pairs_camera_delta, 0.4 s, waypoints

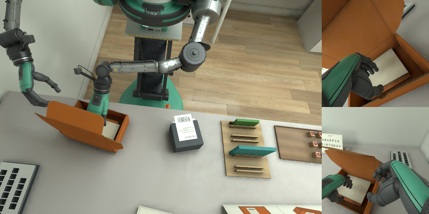R -395 -40 710, 56 50 66, -24 86 -45, 40, tips 15 20 124, 21 75 125, 4 74 125, -13 74 122, -27 77 109. L -264 43 820, -7 51 86, 27 -82 50, 37, tips 15 -21 124, 21 -72 125, 4 -73 125, -13 -73 122, -28 -75 109. Base. Camera 1689, 6 -45 -89

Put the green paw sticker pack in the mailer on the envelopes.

R: position x=+0 y=+0 z=+0 grip=-1 thumb thumb_x=+0 thumb_y=-1 thumb_z=+0 index index_x=+0 index_y=+0 index_z=+0 middle middle_x=+0 middle_y=+0 middle_z=+0 ring ring_x=+0 ring_y=+0 ring_z=+0 little little_x=+0 little_y=+0 little_z=+0 | L: position x=+35 y=-20 z=-45 rotation rx=+2.2 ry=+1.3 rz=+1.0 grip=-1 thumb thumb_x=+0 thumb_y=+1 thumb_z=+0 index index_x=+0 index_y=-1 index_z=+0 middle middle_x=+0 middle_y=+1 middle_z=+0 little little_x=+0 little_y=+0 little_z=+0 | base forward=+0 left=+0 turn_left=+0.0
